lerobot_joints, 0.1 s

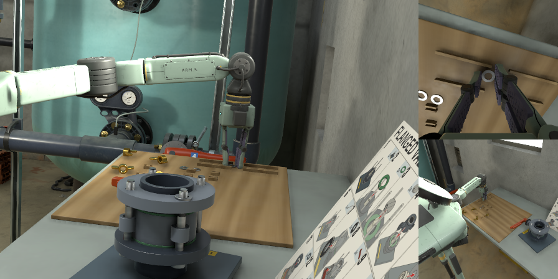R joints -64 96 84 59 -92 -98 80, 767 368 27, 0 0 -100, 97 25 0, 22. Torso joints 582. Base. Camera 827 -1082 376, -9 98 -20, 99 10 8
{"j1.pos": -64.1, "j2.pos": 95.6, "j3.pos": 83.7, "j4.pos": 59.3, "j5.pos": -91.8, "j6.pos": -98.2, "j7.pos": 79.8, "grip.pos": 19, "t1.pos": 582.1, "forward.pos": 0.0, "left.pos": 0.0, "turn_left.pos": 0.0}

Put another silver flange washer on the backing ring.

{"j1.pos": -64.2, "j2.pos": 96.2, "j3.pos": 83.1, "j4.pos": 60.0, "j5.pos": -92.1, "j6.pos": -98.9, "j7.pos": 79.1, "grip.pos": 16, "t1.pos": 582.0, "forward.pos": 0.0, "left.pos": 0.1, "turn_left.pos": 0.0}
